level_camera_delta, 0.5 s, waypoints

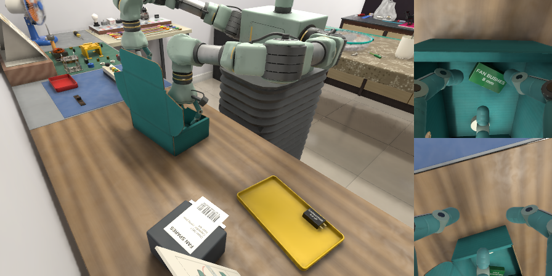R -260 361 918, 0 100 0, 100 0 -7, 65, tips 0 -40 143, 35 20 143, -35 21 143. L -77 450 682, -5 100 -5, -21 -6 -98, 58, tips 0 38 147, 31 -18 147, -32 -19 147. Base. Camera 512, 1 60 80, 100 -1 0

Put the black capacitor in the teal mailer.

R500500500500500500499t500501500i500500500m500500500 L552438475500503499490t500494500i497502500m505503500 B500500500
